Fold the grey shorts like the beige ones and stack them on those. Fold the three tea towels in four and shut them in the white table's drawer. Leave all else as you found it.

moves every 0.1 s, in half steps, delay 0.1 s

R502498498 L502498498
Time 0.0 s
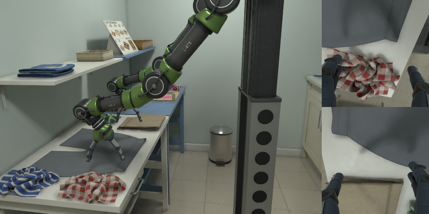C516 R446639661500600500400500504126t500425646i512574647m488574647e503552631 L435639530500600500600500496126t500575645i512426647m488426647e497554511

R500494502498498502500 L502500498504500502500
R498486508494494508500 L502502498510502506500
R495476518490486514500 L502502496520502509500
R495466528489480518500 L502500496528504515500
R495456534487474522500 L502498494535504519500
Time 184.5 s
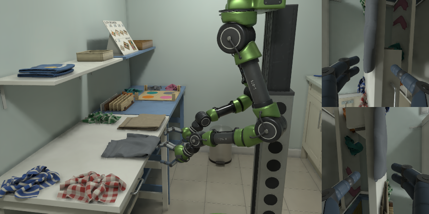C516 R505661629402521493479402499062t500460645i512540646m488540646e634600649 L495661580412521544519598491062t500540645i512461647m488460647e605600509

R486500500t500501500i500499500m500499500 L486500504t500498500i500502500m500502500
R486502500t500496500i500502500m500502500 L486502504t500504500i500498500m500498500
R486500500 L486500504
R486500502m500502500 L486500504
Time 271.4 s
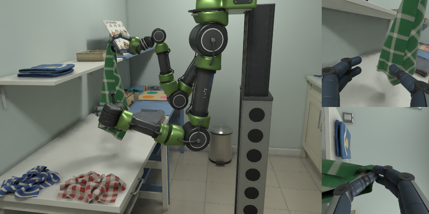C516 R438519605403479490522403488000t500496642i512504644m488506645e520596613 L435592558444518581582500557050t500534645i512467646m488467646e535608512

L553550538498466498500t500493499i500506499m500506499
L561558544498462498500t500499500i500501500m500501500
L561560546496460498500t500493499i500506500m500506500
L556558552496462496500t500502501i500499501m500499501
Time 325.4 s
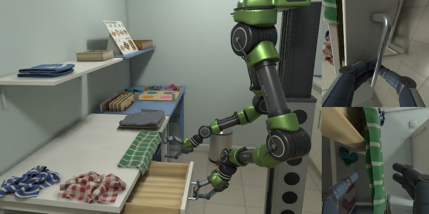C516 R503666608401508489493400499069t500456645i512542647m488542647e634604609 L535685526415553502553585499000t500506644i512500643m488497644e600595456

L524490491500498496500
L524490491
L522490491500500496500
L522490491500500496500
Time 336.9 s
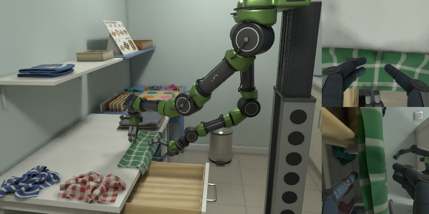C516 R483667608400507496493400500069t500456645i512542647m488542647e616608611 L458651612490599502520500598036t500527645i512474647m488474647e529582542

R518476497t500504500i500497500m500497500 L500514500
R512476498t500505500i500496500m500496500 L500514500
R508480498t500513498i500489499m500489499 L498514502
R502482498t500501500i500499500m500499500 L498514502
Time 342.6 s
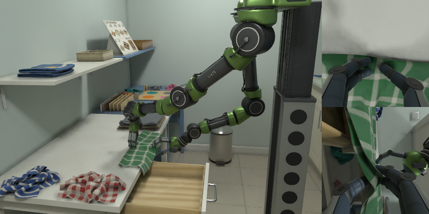C516 R486662608400506497494400500000t500494642i512507644m488507644e620607611 L457660614490599502520500598017t500518645i512481646m488485645e524576546

L502500496t500508501i500496500m500489502
Lt500508501m500489503
L502502496t500508501i500500501m500489503
Lt500500501i500501500m500498501
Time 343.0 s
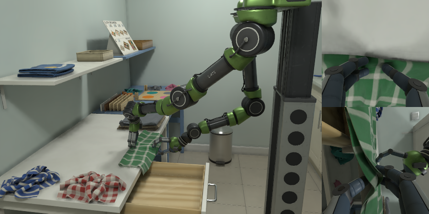C516 R486662608400506497494400500000t500494642i512507644m488506644e620607611 L457660614490599502520500598028t500524645i512477646m488480645e525576546

Lt500488497i500508498m500506499
Lt500479492i500515495m500513496
Lt500476489i500518493m500517494
Lt500483492i500514495m500515495
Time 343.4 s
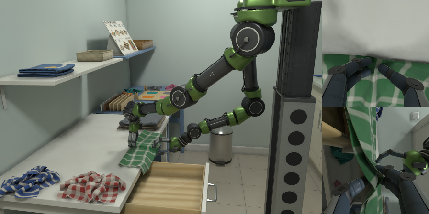C516 R486662608400507497493400500000t500494642i512507644m488506644e620607611 L457661613490599502520500598000t500506639i512490643m488490642e524576546

Lt500494499i500506499m500507499
Lt500501503i500500502m500502501
L504500498t500503504i500498502m500500502
Lt500505504i500497502
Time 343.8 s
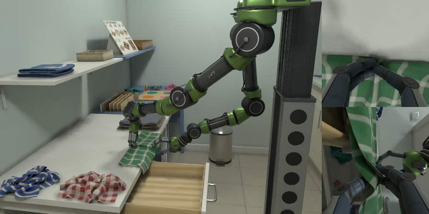C516 R486662608400506497494400500000t500494642i512507644m488506644e620607611 L457661613490599502520500598000t500505640i512492643m488492644e524576546

L502504498m500499501
Lt500504503i500497502m500498502
Lt500504502
L504502498i500498501m500497502
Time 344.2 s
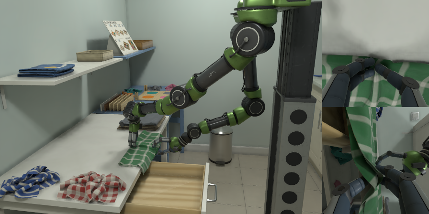C516 R486662608400506497494400500000t500494642i512507644m488506644e620607611 L457661614490599502520500598001t500509643i512489645m488492644e524575546

Lt500505502i500497501m500495502
Lt500507502i500496501m500493502
Lt500507502i500496501m500493502
Lt500508502m500492502
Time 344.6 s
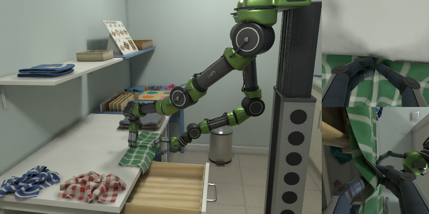C516 R486662608400506497494400500000t500494642i512507644m488506644e620607611 L457660614490599502520500598007t500512644i512486646m488489645e524575546

Lt500508502m500492503
Lt500503501i500501500m500496502
Lt500499500i500502499m500499501
L504504496t500493498i500506498m500503500
L504502496t500489496i500509497m500507498
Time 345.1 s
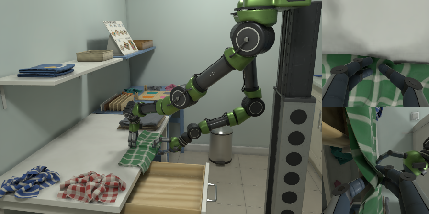C516 R486662608400506497494400500000t500494642i512507644m488506644e620607611 L457660614490599502520500598010t500514644i512486646m488488645e524576546

Lt500483492i500514494m500512495
L502502498t500481490i500516493m500515494
Li500513494m500514494
L502500498t500485492
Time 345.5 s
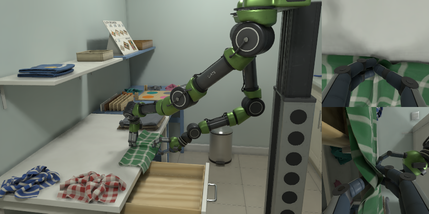C516 R486662608400507497493400500000t500494642i512507644m488506644e620607611 L457661613490599502520500598000t500505641i512494643m488493643e524576546

L502502498
Li500513495
Li500513494
hold
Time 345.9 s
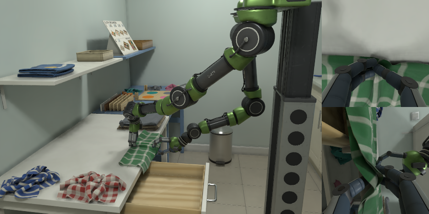C516 R486662608400506497494400500000t500494642i512507644m488506644e620607611 L457661613490599502520500598000t500505641i512495644m488494643e524575546

Lt500484492
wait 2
R500488498 L502494498t500484491m500514494
R500478498 L502482498i500514493
R500462498500500498500 L500466500500500502500
R500450498500500496500 L500450500500500504500
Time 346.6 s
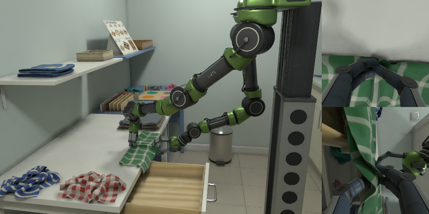C516 R486660608400507497493400500000t500494642i512507644m488506644e621607611 L457659614490599502520500598000t500504641i512495644m488494644e525577545

R500442498498498496500 L502444498500500504500
R498440500494498496500 L502442498502500504500
R498440500488500496500 L500442498502500506500
R496442500484500494500 L498442498502500506500
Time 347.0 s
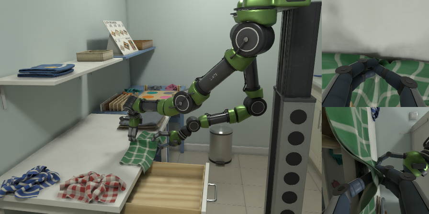C516 R486651608401509496491400502000t500494642i512507644m488506644e623607611 L457650614487599503520500598000t500504641i512495644m488494644e529581543

R498442498480500495500 L496444498502500508500
R498440498480498495500 L496444498
R498440498478498493500 L498444498500500508500
R498440498480500493500 L498442498500500508500
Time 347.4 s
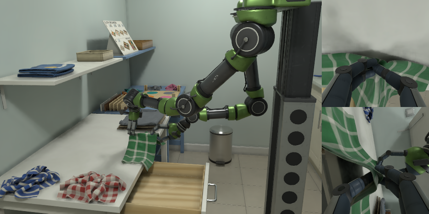C516 R485641608401512495487402513000t500494642i512507644m488506644e624607610 L456641614484599504520500598000t500504641i512495644m488494644e531584542

R498440498478500493500 L500442498500500508500
R498440498476500493500 L500442498502500506500
R500440498474502493500 L502442498502500506500
R500440496472504491500 L502442496502500508500
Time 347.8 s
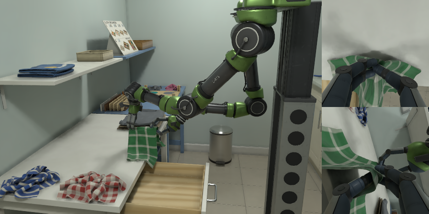C516 R484632608402516493482405526000t500494642i512507644m488506644e622607609 L456631614479598504520500598000t500504641i512495644m488494644e532585541

R502440494470504491500 L502442496500500508500
R502440496470504489500 L502442496502500508500
R502440496470504489500 L502442496502500506500
R502440496470504489500 L502442496502500508500
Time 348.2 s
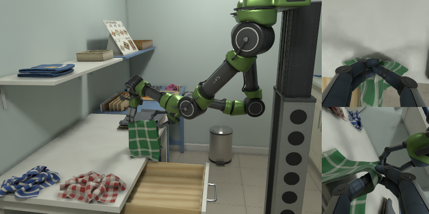C516 R484622607403521492478412543000t500494642i512507644m488506644e619607609 L456622613475597505520500598000t500504641i512495644m488494644e533586541

R502440496470504489500 L502442496
R502442496470504489500 L504442496500500508500
R504450496474504491500 L504450496500500506500
R502460498480502495500 L504460498
